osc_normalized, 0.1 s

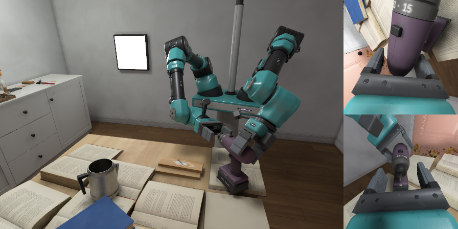R 791 100 201, 66 75 1, 74 -65 18, 73. L 875 196 201, 48 -42 -77, -58 50 -64, 74. Camera 1442 226 572, -82 -40 -40, -43 90 -2

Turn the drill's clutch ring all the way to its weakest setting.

[0.019, 0.023, -0.002, 0.000, 0.000, 0.000, -0.55, 0.000, 0.000, 0.000, 0.000, 0.000, 0.000, 0.02]
